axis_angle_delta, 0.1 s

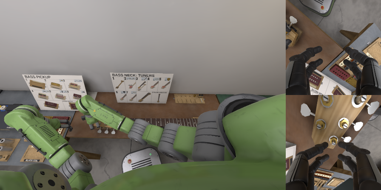R 408 241 80, -3 20 -98, -99 -16 0, 23, tips 18 -19 146, 18 20 146, -18 19 146, -18 -19 146. L 386 411 134, 0 0 -100, -39 92 0, 55, tips 19 36 147, 18 -36 147, -18 -36 147, -18 35 147. Base. Head -16 57. Camera 100 -17 792, 52 -15 -84, -28 -96 0

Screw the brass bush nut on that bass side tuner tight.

right position: -0.7 -0.3 -0.1; rotation: 0.00 0.00 1.00 28.0; gripper: 2.3; thumb: 0.0 0.0 0.0; index: 0.0 -0.1 0.0; middle: 0.0 0.0 0.0; ring: 0.0 0.0 0.0
left position: 0.0 0.0 0.0; rotation: -0.66 -0.75 -0.02 0.1; gripper: 5.5; index: 0.0 0.0 0.0; middle: 0.0 0.0 0.0; ring: 0.0 0.0 0.0
base: 0.0 0.0 0.0
